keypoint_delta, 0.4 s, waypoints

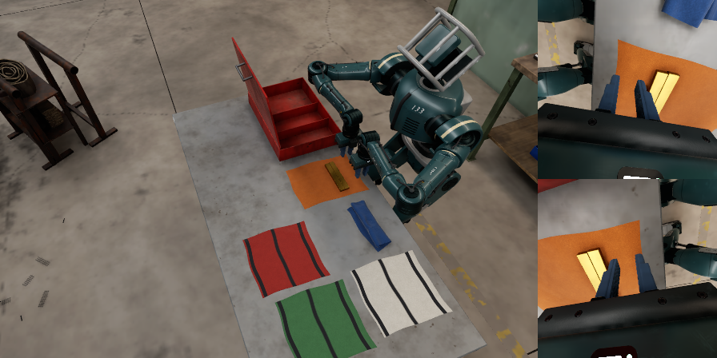R 308 1255 1141, 0 100 0, 94 0 34, 24. L 355 1254 1019, 1 100 1, -94 1 -33, 24. Base. Camera 1319, -2 78 62, 100 3 0

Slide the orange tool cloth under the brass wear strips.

R500500500 L500500500 B500495500
